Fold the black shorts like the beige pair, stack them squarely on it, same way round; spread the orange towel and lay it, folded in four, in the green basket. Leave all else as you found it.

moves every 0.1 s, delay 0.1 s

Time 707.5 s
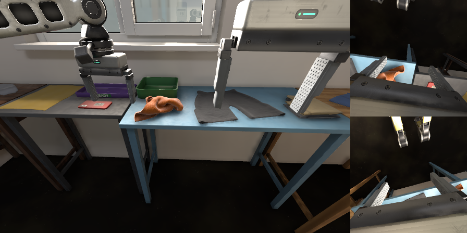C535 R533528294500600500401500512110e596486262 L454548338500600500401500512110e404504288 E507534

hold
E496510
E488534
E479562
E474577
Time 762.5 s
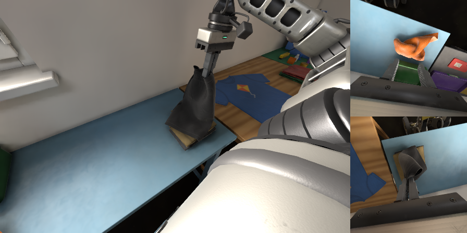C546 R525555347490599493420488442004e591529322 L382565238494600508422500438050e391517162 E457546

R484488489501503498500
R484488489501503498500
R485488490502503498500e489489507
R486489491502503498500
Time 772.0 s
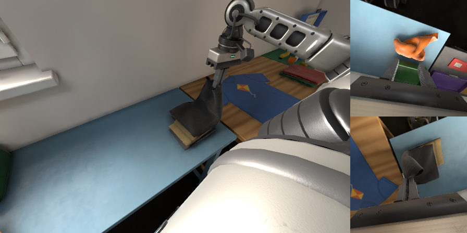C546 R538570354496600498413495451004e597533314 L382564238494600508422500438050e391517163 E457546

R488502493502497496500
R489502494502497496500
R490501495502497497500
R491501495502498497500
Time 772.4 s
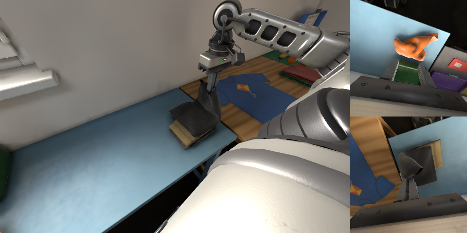C546 R532571351502600501415502447004e594531318 L382564238494600508422500438050e391517163 E457546

R494500497
R498500499500499500500
R500500500
hold
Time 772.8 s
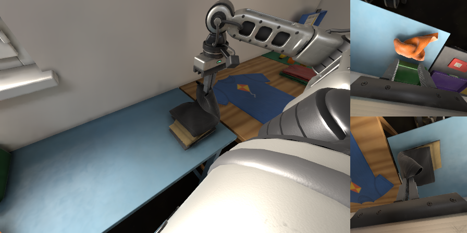C546 R530571350504600503416505445004e592530320 L382564238494600508422500438050e391517163 E457546

hold
R497501497500500499500
R493503495501499498500
R491504494
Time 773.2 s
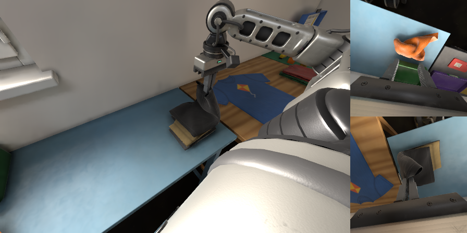C546 R529571349504600503416505445004e592530320 L381564238494600508422500438050e391517163 E457546

R490505494501499499500
R490505493501499499500
R489506492501499499500
R489507492501499499500
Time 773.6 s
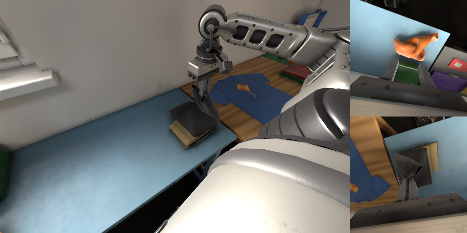C546 R525573347506600504417508444004e590529322 L381564238494600508422500438050e391517163 E457546

R489508492501498498500e492495507
R489509492e492495506
R488510492500499500500e492496505
R488511492499499501500e493499505
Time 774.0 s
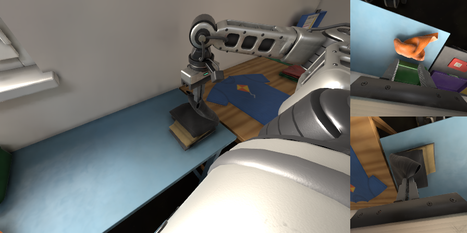C546 R521578343508599506419510443004e586529325 L381565238494599508422500438050e391517163 E457546

R488512492e491498505
R489513492500498501500
R489513492500498501500
R490514493
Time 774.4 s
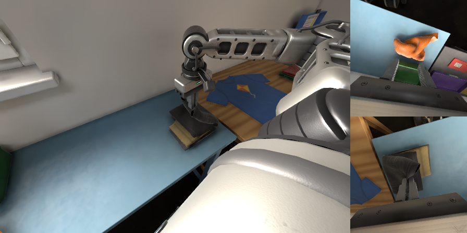C546 R516583340507600505419509441004e583528328 L382565238494600508422500438050e391517162 E457546

R491514494499499501500
R492514494498499502500
R492514494498500502500
R493513495498500502500
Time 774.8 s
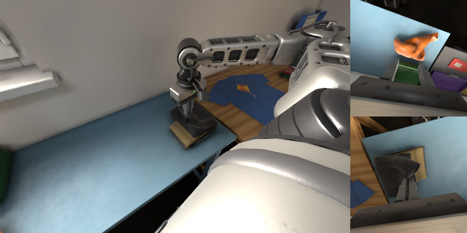C546 R512589337505600504420507440004e580528330 L381565238494600508422500438050e391517163 E457546

R494513496499500503500
R495512496499500503500
R495512496499500502500
R495511497498499502500
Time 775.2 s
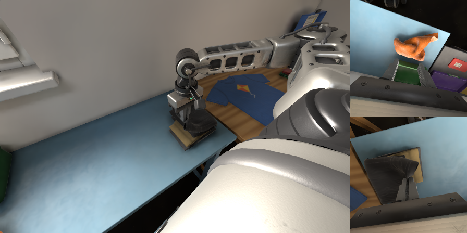C546 R509594335502600502420503440004e579529330 L381565238494600508422500438050e391517163 E457546

R496510497
hold
hold
R500500500
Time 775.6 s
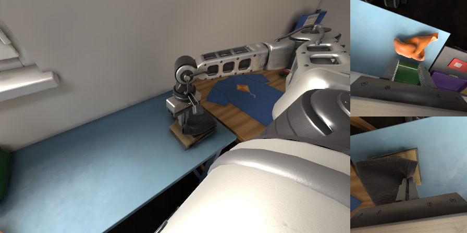C546 R507598333500600500420500440004e578530331 L382565238494600508422500438050e391517162 E457546

hold
hold
R500502500
R500504499
R500507498
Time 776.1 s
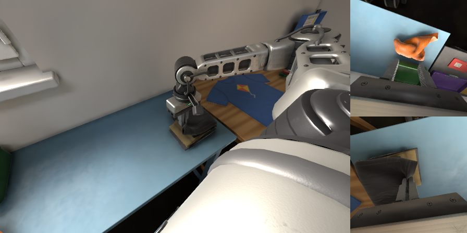C546 R507599333500600500420500440004e578530331 L382565238494600508422500438050e391517163 E457546

R500508498
R500508498
R500507498
R501507498
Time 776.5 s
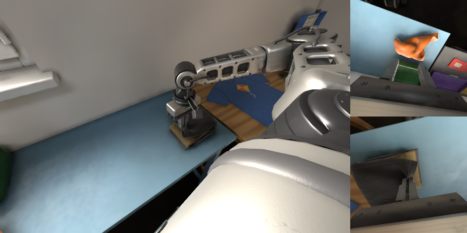C546 R507602333500600500420500440004e578530332 L382565238494600508422500438050e391517163 E457546

R501506498
hold
hold
hold
R500500500500500500521
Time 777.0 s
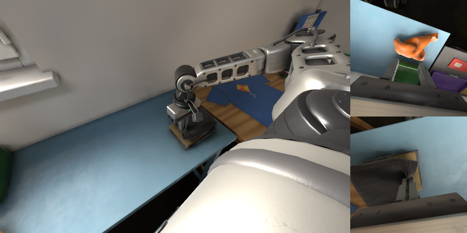C546 R508604332500600500420500440004e577531332 L382565238494600508422500438050e391517163 E457546

hold
hold
hold
R498500499
